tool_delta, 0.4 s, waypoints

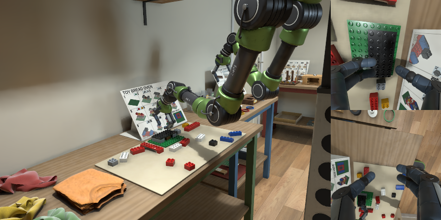R 333 235 1519, 2 100 -1, 90 -2 -43, 44, tips 0 -31 145, 12 30 147, -12 30 147. L -32 437 1288, -10 99 10, -73 -14 66, 34, tips 0 26 129, 12 -25 131, -12 -25 131. Base. Camera 1317, -1 26 97, 100 4 0

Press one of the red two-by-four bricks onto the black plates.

R500501499500500500501i500500500m500500500 L499499500500500500529t500522514i500479514m500479514 B500500500
